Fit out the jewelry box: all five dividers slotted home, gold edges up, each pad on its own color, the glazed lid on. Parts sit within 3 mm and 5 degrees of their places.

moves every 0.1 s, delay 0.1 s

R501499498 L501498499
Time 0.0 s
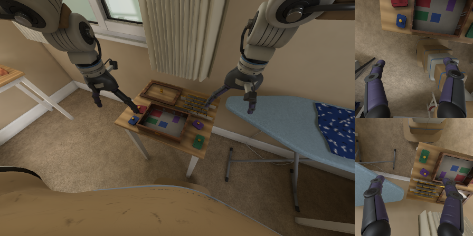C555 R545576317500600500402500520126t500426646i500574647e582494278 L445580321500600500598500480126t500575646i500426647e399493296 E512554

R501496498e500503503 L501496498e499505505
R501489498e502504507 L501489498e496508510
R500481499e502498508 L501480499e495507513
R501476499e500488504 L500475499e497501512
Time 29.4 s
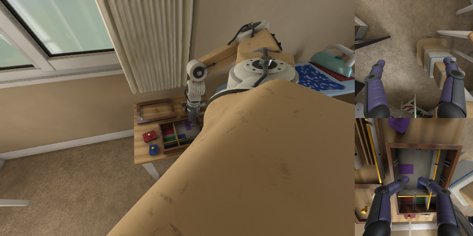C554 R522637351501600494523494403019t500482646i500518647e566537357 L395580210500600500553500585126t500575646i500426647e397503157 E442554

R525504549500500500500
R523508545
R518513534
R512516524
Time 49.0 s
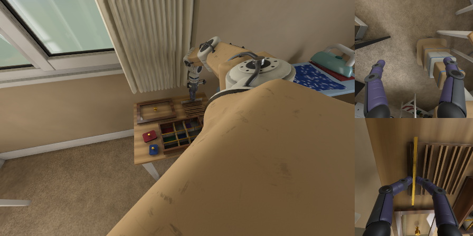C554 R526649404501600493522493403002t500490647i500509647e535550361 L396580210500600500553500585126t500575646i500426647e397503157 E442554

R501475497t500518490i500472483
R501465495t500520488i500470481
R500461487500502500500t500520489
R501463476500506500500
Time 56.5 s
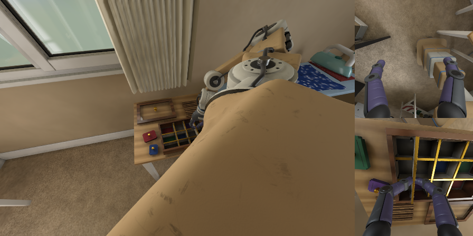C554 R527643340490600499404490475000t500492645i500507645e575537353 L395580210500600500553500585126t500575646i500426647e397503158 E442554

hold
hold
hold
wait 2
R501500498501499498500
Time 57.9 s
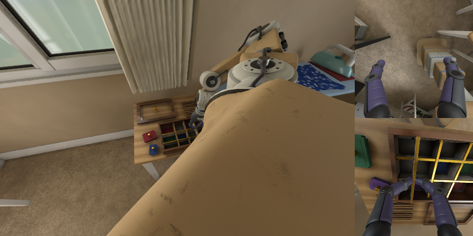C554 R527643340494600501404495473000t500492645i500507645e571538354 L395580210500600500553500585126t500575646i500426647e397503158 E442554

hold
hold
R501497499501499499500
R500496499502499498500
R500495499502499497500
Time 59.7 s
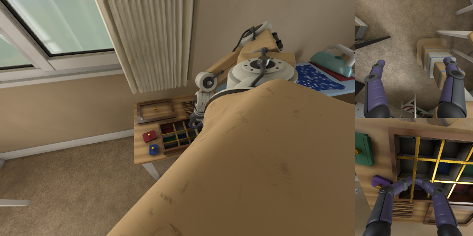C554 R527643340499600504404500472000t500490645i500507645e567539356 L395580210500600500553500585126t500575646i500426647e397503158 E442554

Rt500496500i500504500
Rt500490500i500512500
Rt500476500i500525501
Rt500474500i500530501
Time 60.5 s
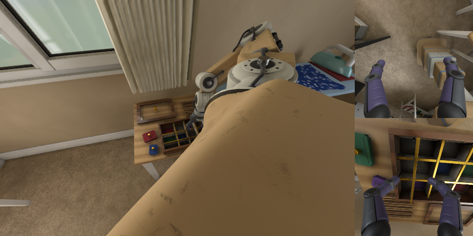C554 R527643340499600504404500471065t500459646i500540647e567539356 L395580210500600500553500585126t500575646i500426647e397503158 E442554

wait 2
R502498500
R503498500
R503497499
R504497497
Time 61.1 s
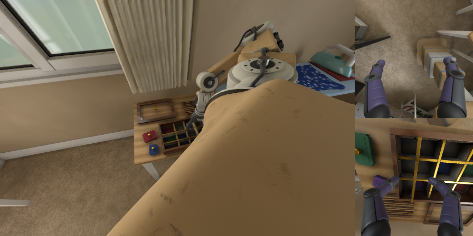C554 R528642340499600504404500472065t500459646i500540647e568539356 L395580210500600500553500585126t500575646i500426647e397503158 E442554

R504497495
R505497492499500500500
R506496490499501499500
R507497488499501499500
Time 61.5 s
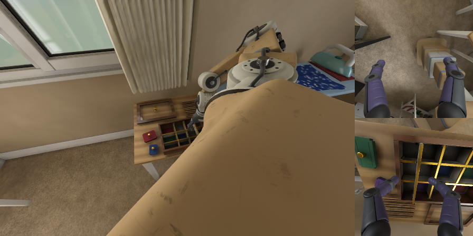C554 R530641337499600503404500472065t500459646i500540647e570538355 L395580210500600500553500585126t500575646i500426647e397503158 E442554

R506498487499501500500
R507498486499501500500
R507498485499501500500
R507499485499501499500
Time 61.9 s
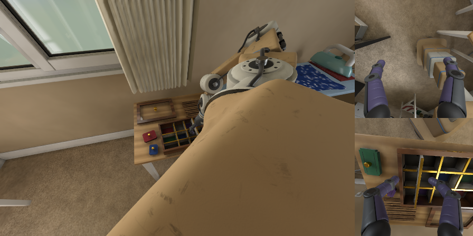C554 R532641332499600502404500473065t500459646i500540647e571538355 L395580210500600500553500585126t500575646i500426647e397503158 E442554

R507499486499501499500
R506498488499501500500
R506499489
R505499491
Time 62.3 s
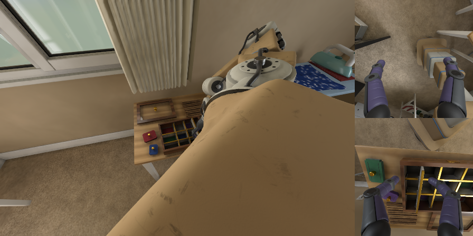C554 R535641327500600501403500475065t500459646i500540647e571539354 L395580210500600500553500585126t500575646i500426647e397503158 E442554

R504499494499500500500
R504499497
R504499499
R503499499
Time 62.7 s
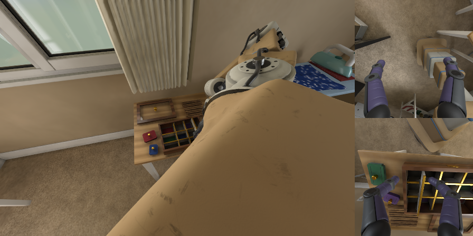C554 R537641325500600500403500475065t500459646i500540647e572538354 L395580210500600500553500585126t500575646i500426647e397503158 E442554

hold
hold
hold
R500504499
R500510499
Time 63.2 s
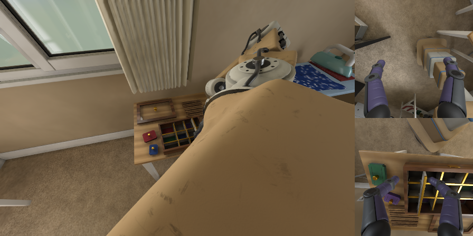C554 R537641325500600500403500475065t500459646i500540647e572538354 L395580210500600500553500585126t500575646i500426647e397503158 E442554

R501511499
R501508499
R501504499
hold
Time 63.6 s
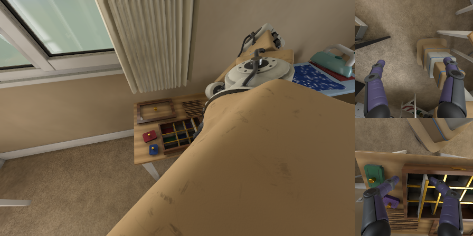C554 R537646325500600500403500475065t500459646i500540647e570540355 L395580210500600500553500585126t500575646i500426647e397503158 E442554

R501499499
hold
Rt500505500i500495500
hold
Rt500505500i500495500
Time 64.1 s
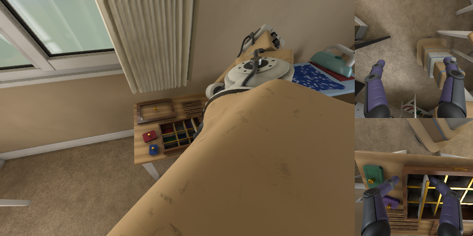C554 R537646325500600500403500475061t500461646i500539647e570540355 L395580210500600500553500585126t500575646i500426647e397503158 E442554

Rt500501500i500499500
Rt500506499i500490498
Rt500503500i500497500
Rt500506499i500491498
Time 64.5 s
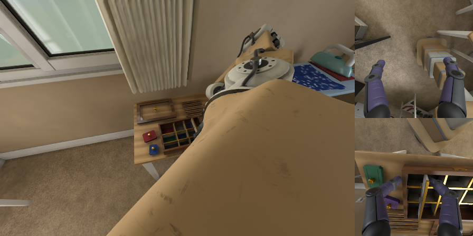C554 R537646325500600500403500475050t500467646i500533646e570540355 L395580210500600500553500585126t500575646i500426647e397503158 E442554

Rt500511498i500483496
Rt500511498i500482496
Rt500500501i500500501
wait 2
Rt500504499i500494499
Rt500509498i500487497
Rt500513497i500481496
Ri500482496
Ri500483496
Rt500510498i500485497
Rt500509498i500487497
hold
Rt500508499i500488498
Rt500512497i500482496
Rt500517496i500476494
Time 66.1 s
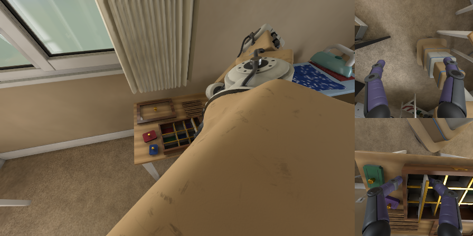C554 R537646325500600500403500475049t500467646i500533646e570540355 L395580210500600500553500585126t500575646i500426647e397503158 E442554

Ri500475493
Rt500516496i500479494
Rt500501500i500500501
hold
hold
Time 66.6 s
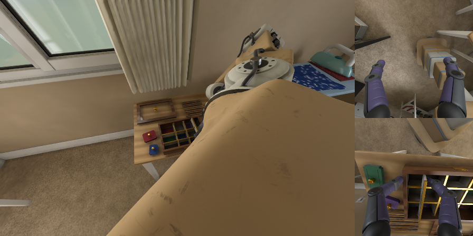C554 R537646325500600500403500475046t500468646i500531647e570540355 L395580210500600500553500585126t500575646i500426647e397503158 E442554

Rt500496500i500505500
Rt500495500
Rt500495500i500505499
Rt500498500i500502500
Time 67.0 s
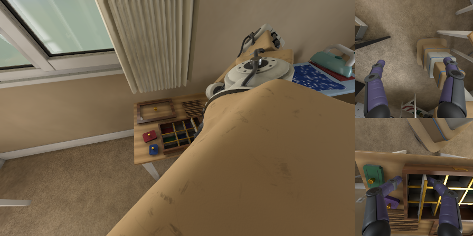C554 R537646325500600500403500475056t500463646i500536647e570540355 L395580210500600500553500585126t500575646i500426647e397503158 E442554

Rt500501500i500500499
R501497499t500501500i500499500
R500494499
R500491499
R500489500
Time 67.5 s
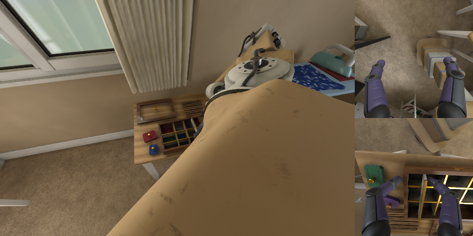C554 R537645325500600500403500475055t500464646i500536647e571539354 L395580210500600500553500585126t500575646i500426647e397503158 E442554

R500489501
R501491501
R501495499501500500500
hold
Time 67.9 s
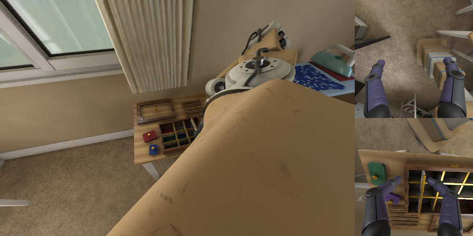C554 R537641326500600500403500475055t500464646i500536647e573538353 L395580210500600500553500585126t500575646i500426647e397503158 E442554

R500499499
hold
hold
R496499499t500505500i500495500
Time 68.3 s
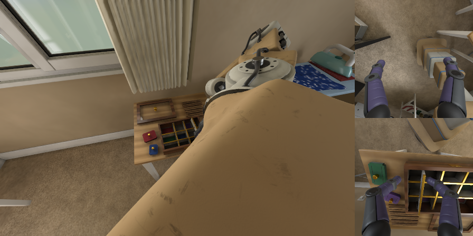C554 R537641326500600501403500475055t500464646i500536647e573538354 L395580210500600500553500585126t500575646i500426647e397503158 E442554

R492499498
R490499498t500505500i500495500
R490499498t500505500i500495500
R493499499500501500500t500505500i500495500
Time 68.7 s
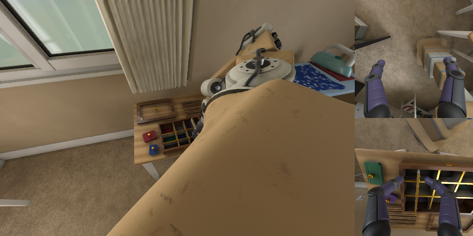C554 R533641325500600501403500475044t500470646i500530647e567540356 L395580210500600500553500585126t500575646i500426647e397503158 E442554

R495499499t500506500i500495500
Rt500506500i500495500
Rt500506500i500495500
Rt500506500i500495500
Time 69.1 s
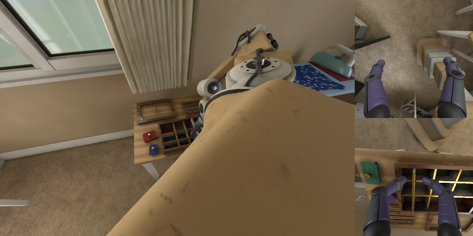C554 R531641325500600501403500476031t500477646i500524647e565541357 L395580210500600500553500585126t500575646i500426647e397503158 E442554

Rt500506500i500495500
Rt500506500i500495500
Rt500506500i500495500
Rt500506500i500495500
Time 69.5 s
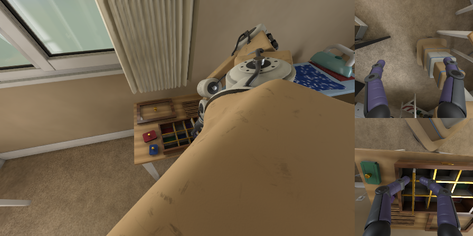C554 R531641325500600500403500476017t500485646i500519647e565541357 L395580210500600500553500585126t500575646i500426647e397503158 E442554

Rt500506500i500495500
Rt500506500i500495500
Rt500506500i500495500
Rt500505500i500495500
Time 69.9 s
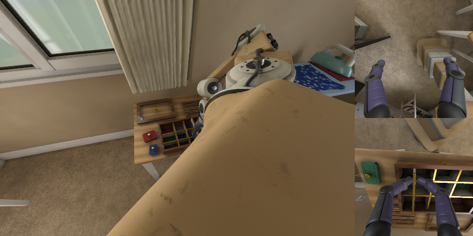C554 R531641325500600500403500476005t500491647i500513647e565541357 L395580210500600500553500585126t500575646i500426647e397503158 E442554

Rt500500499i500495500
Rt500499499i500497500
Rt500510495i500488494
Rt500520491i500478488
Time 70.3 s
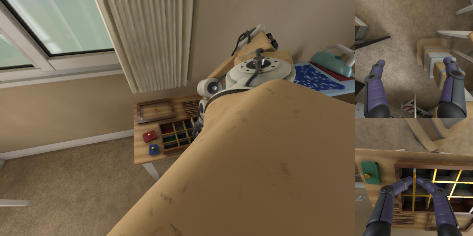C554 R531641325500600500403500476001t500492646i500510647e565541357 L395580210500600500553500585126t500575646i500426647e397503158 E442554

Rt500525487i500470481
Rt500523487
R500499498t500521488i500469481
R500500498502500501500
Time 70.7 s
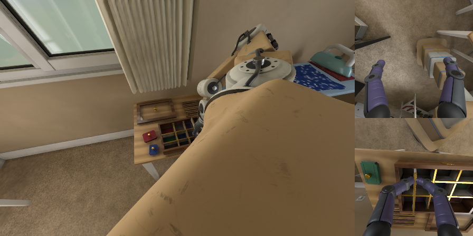C554 R531641325500600501403500476000t500495646i500510646e565541357 L395580210500600500553500585126t500575646i500426647e397503158 E442554

R500501498
R500502497502500501500
R501503498503500501500
R501503498503500501500
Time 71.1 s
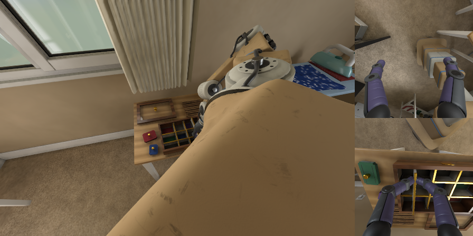C554 R531643325499600504403500476000t500495646i500510646e564542357 L395580210500600500553500585126t500575646i500426647e397503158 E442554

R501503498503500501500
R501502498503500500500
R501501498502500500500
hold
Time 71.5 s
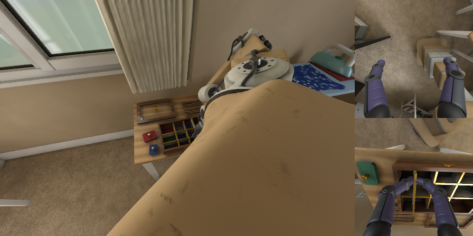C554 R531644325498600508403500476000t500495646i500510646e562544358 L395580210500600500553500585126t500575646i500426647e397503158 E442554

hold
hold
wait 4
R501500499501500500500
R501502499
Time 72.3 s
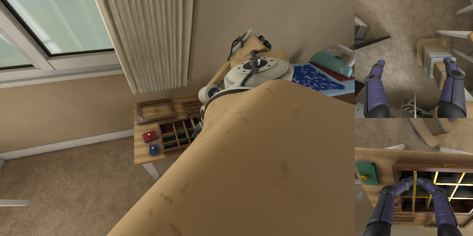C554 R531644325498600509403500476000t500495646i500510646e562544358 L395580210500600500553500585126t500575646i500426647e397503158 E442554

R501503500
R501504500
R501504499
R501504499
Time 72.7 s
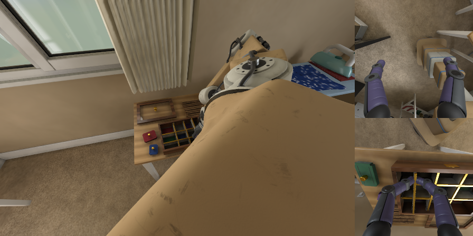C554 R531646325498600509403500476000t500495646i500510646e561545358 L395580210500600500553500585126t500575646i500426647e397503158 E442554

R501504499
R501505499
R501505499
R501505500
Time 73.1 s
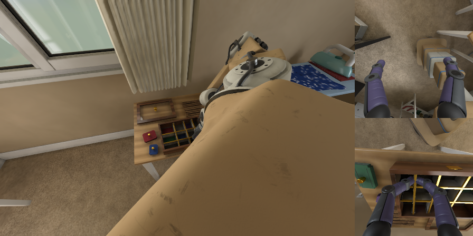C554 R532649325498600509403500476000t500495646i500510646e561546358 L395580210500600500553500585126t500575646i500426647e397503158 E442554

R501504500
R501503499
R501503499
R501499500
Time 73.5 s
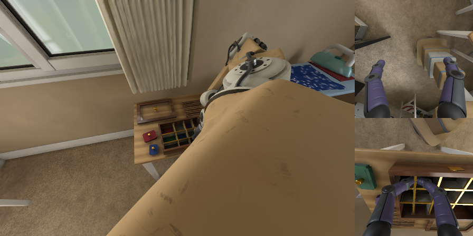C554 R532650325498600509403500476000t500495645i500510646e561546358 L395580210500600500553500585126t500575646i500426647e397503158 E442554

hold
hold
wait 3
R501499499t500512494i500480490
R501498499t500502499i500496499
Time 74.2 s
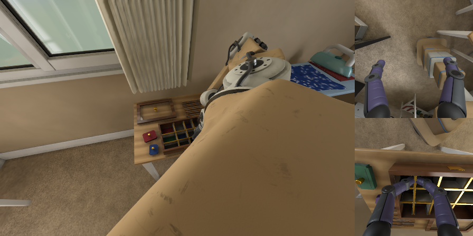C554 R532649325498600509403500476000t500495645i500510646e561546358 L395580210500600500553500585126t500575646i500426647e397503158 E442554

R501497499499500500500t500498500i500501500
R500495499498500500500t500497500i500503500
R500486500495500499500t500490500i500507500
R501477501493500499500t500483499i500514499
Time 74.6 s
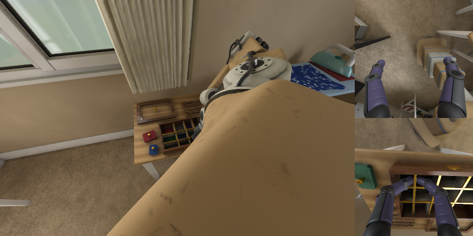C554 R531647325499600505403500476007t500490646i500514647e563544358 L395580210500600500553500585126t500575646i500426647e397503158 E442554

R504474507495499499500t500487500i500509500
R509478514498496500500
R515486527499492501500t500499500
R521495540500489501500
